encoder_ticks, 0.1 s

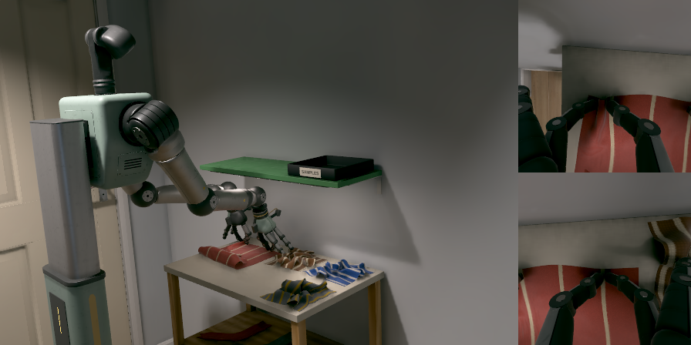R joints 31 -12 -17 51 12 -68 96, 674 -29 20, 28 5 -96, 5 -100 -4, 1, tips 0 -11 145, 23 100 131, 0 8 147, -23 100 131. L joints 28 -5 -9 59 2 -72 98, 675 128 19, 26 -4 -96, 0 -100 4, 12, tips 0 11 145, 23 -102 130, 0 -18 146, -23 -103 129. Torso joints 847. Base. Camera -725 -1553 701, 66 73 -18, 74 -67 -6
2404,1907,1858,2632,2184,1274,3144,1,0,-11,145,23,100,131,0,8,147,-23,100,131,2367,1989,1942,2721,2075,1227,3168,12,0,11,145,23,-102,130,0,-18,146,-23,-103,129,847,0,0,2048

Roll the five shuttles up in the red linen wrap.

2404,1906,1861,2632,2183,1274,3144,0,0,-6,145,23,103,129,0,4,147,-23,103,128,2369,1987,1944,2713,2074,1232,3168,4,0,6,145,23,-102,129,0,-14,146,-23,-103,129,847,0,0,2048
